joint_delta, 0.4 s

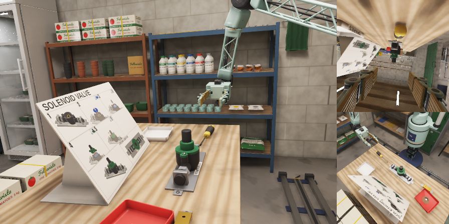R joints 41 62 103 55 94 12, 638 -160 138, 10 99 -8, -99 10 0, 80. Torso joints 162. Camera 520 949 362, 27 -93 -23, -96 -27 -6

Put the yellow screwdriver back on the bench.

R501502498500507499500
